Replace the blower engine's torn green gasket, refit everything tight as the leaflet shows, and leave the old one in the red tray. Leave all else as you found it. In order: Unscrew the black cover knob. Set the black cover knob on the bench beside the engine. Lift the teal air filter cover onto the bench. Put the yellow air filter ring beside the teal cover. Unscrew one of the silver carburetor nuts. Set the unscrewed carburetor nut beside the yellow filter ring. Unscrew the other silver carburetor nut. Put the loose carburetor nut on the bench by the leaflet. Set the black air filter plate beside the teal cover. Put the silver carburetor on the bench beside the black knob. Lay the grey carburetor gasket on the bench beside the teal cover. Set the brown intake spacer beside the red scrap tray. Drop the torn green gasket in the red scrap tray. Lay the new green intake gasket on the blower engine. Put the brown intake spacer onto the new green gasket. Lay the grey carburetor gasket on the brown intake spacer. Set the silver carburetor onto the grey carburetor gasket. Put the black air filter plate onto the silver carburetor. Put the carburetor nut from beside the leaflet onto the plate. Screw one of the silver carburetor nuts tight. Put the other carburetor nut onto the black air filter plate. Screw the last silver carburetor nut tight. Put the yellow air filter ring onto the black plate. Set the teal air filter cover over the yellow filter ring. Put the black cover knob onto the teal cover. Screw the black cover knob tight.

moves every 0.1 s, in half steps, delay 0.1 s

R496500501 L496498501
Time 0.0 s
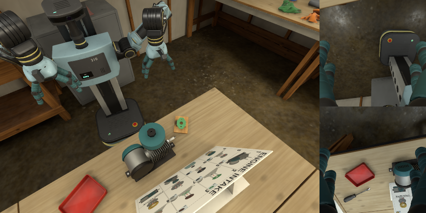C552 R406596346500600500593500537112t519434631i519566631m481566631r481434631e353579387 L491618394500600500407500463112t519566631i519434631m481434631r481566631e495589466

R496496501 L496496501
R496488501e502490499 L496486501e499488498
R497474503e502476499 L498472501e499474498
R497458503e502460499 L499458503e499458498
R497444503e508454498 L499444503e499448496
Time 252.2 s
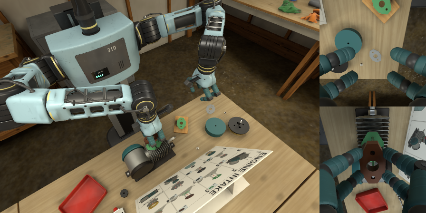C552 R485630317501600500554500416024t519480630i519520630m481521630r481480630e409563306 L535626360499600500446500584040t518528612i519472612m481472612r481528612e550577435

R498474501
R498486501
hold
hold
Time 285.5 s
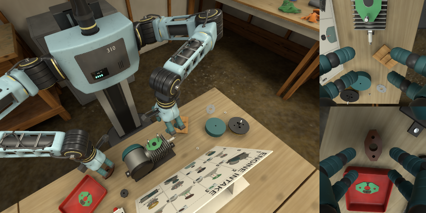C552 R432660300500600500589500454044t519470631i519530631m481530631r481470631e359583300 L502630330500600499447501585040t519528612i519472613m481472612r481528612e541572397

L610488601
R499500503m500501500 L610488601
L604488597
L596490589
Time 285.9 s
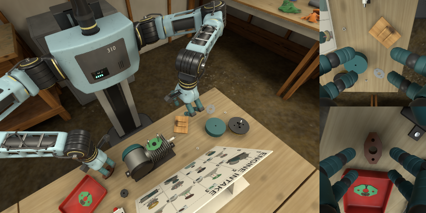C552 R432661301500600500589501455045t519470631i519531631m481531631r481469631e359584299 L520627346500600499446501584040t519528612i519472612m481472612r481528612e549574418

L576492572
L554494552
L531496530
hold
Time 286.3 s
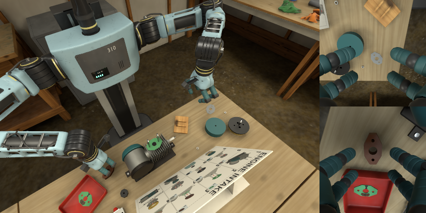C552 R432661301500600500589501455045t519470631i519531631m481531631r481469631e359584299 L533626359500600499446501584040t519528612i519472612m481472612r481528612e550578433

hold
hold
hold
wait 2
L496500501
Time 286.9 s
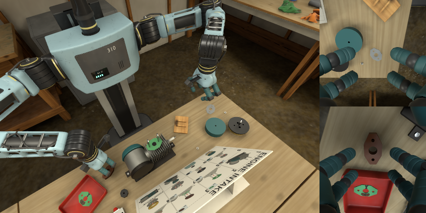C552 R432661301499600500589501455045t519470631i519531631m481531631r481469631e359584299 L535626360500600500446500584040t519528612i519472612m481472612r481528612e550579435

hold
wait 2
R498508501499500498500 Lm500501500r500499500
R498520501 Lt500497499i500504499m500504499r500496499
R498540501 Lt500499500i500501500m500501500r500499500
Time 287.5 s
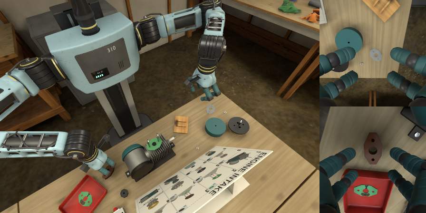C552 R432662301500600500589500455045t519470631i519531631m481531631r481469631e359584299 L535626360500600500446500584040t519528612i519472612m481472612r481528612e550579435

R497554499 Lt500498499i500504499m500503499r500497499
R498560501 Lt500501500i500499500m500499500r500501500
R498556501
R499544503 Lt500501500i500498500
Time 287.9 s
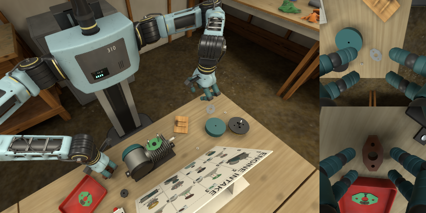C552 R432669300500600500589500455045t519469631i519531631m481531631r481469631e360587299 L535626360500600500446500584035t519526612i519475612m481475611r481525611e550579435

R499532503 Lm500499500r500501500
hold
R498508501
hold
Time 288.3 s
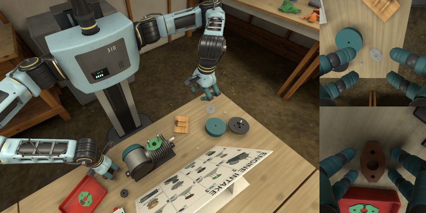C552 R432676300500600500589500455045t519469631i519531631m481531631r481469631e362589298 L535626360500600500446500584038t519527612i519473612m481473611r481527612e550579435

hold
hold
Rt500505500i500494500m500494500r500506500
Rt500504500i500497500m500497500r500503500
Rt500505500i500492499m500492499r500508499
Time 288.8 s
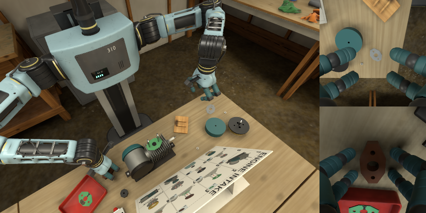C552 R432676300500600500589500455044t519470631i519530631m481530631r481470631e362589298 L535626360500600500446500584038t519527612i519473612m481473611r481527612e550579435

Rt500504500i500496500m500496500r500504500
Rt500504500i500496500m500496500r500505500
Rt500504500i500496500m500496500r500504500
Rt500504500i500496500m500496500r500504500
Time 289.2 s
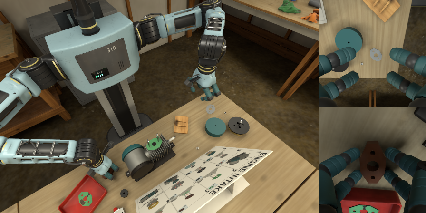C552 R432676300500600500589500455032t519476631i519524631m481524631r481476631e362589298 L535626360500600500446500584038t519527612i519473612m481473611r481527612e550579435

Rt500504500i500496500m500496500r500501500
Rt500504499i500493498m500492498r500508498
Rt500510496i500484494m500483494r500517494
R499498503t500515494i500476490m500476490r500525490
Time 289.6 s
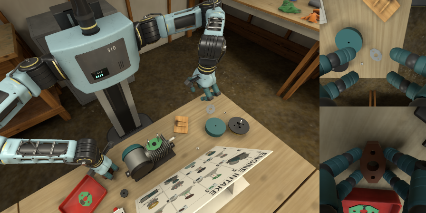C552 R432676300500600500589500455027t519479631i519522631m481522631r481478631e362589298 L535626360500600500446500584038t519527612i519473612m481473611r481527612e550579435

R499490503
R499478503i500478491r500523491e496486501
R498460501r500522491e490480503
R498446501e487474504
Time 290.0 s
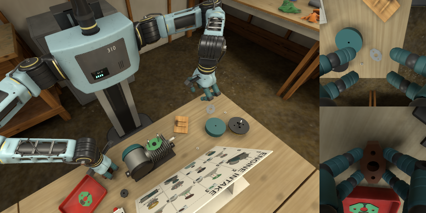C552 R432674300500600500589500455024t519481630i519521630m481521630r481480630e362589298 L535626360500600500446500584038t519527612i519473612m481473611r481527612e550579435

R498444501
R498454501
R499472503
hold
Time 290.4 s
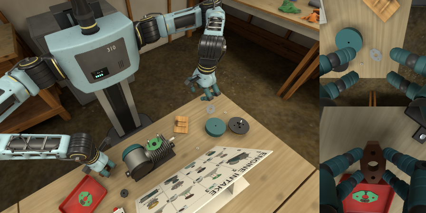C552 R432666300500600500589500455024t519481630i519521630m481521630r481480630e360585299 L535626360500600500446500584038t519527612i519473612m481473611r481527612e550578435

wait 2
L498498501
hold
R501492502
R501480502
R505456503500502500500
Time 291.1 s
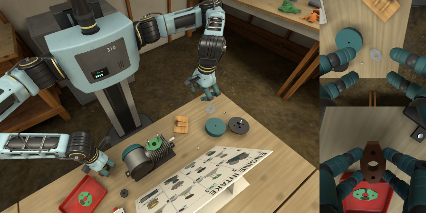C552 R432665300500600500589500455024t519481630i519521630m481521630r481480630e359585299 L535626360500600500446500584038t519527612i519473612m481473611r481527612e550578435

R508430504500504500500
R521406508500508500500
R538392515500512500500
R562390522500516500500e554450491
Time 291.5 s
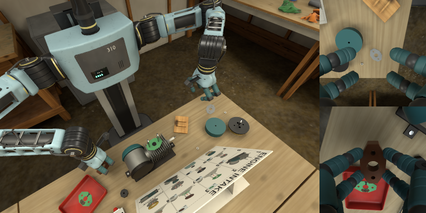C552 R433655301500600500588500453024t519481630i519521630m481521630r481480630e359582300 L535626360500600500446500584038t519527612i519473612m481473611r481527612e550578435

R582400528500522500500e580446489
R599412534501528502500e602444491
R609422539502532499500
R611428540502534499500
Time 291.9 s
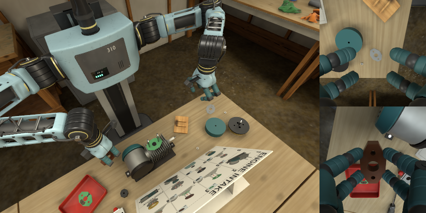C552 R445638304500600500583500444024t519481630i519521630m481521630r481480630e370574298 L535626360500600500446500584038t519527612i519473612m481473611r481527612e550579435

R612432542499532498500
R616436541499534498500
R618446542499534498500e620468529
R616462541499534498500
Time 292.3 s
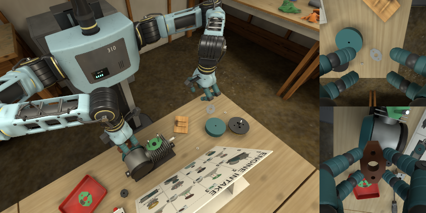C552 R464627310499600500571501429024t519481630i519521630m481521630r481480630e389567299 L535626360500600500446500584038t519527612i519473612m481473611r481527612e550579435

R604484538499530498500
R579504530499524498500
R548522518
R521526508
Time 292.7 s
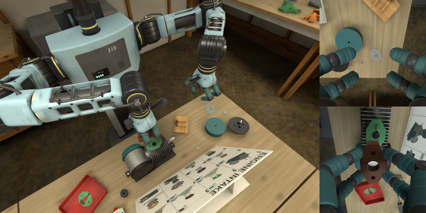C552 R482623317499600500557501418024t519481630i519521630m481521630r481480630e407564304 L535626360500600500446500584038t519527612i519473612m481473611r481527612e550579435

hold
hold
hold
hold
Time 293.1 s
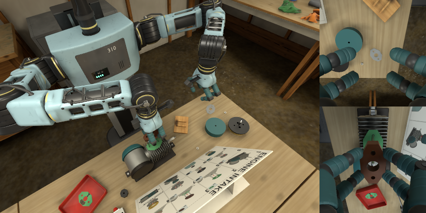C552 R485626317500600500555500416024t519481630i519521630m481521630r481480630e410566305 L535626360500600500446500584038t519527612i519473612m481473611r481527612e550579435

hold
R496500499t499512496i501478491m501477491
R496502499
R496506499
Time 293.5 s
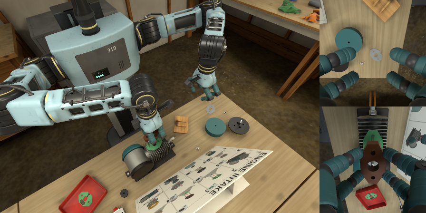C552 R485626317500600500555500416024t519480630i519521630m481521630r481480630e410566305 L535626360500600500446500584038t519527612i519473612m481473611r481527612e550579435

R496510501
R496512501
R496514501
R496512501
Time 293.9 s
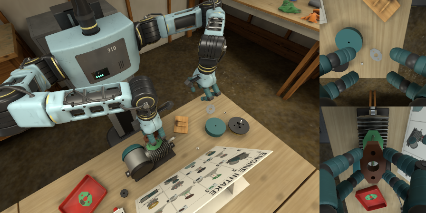C552 R485628317500600500555500416024t519480630i519521630m481521630r481480630e409567304 L535626360500600500446500584038t519527612i519473612m481473611r481527612e550579435

R496510501
hold
hold
hold
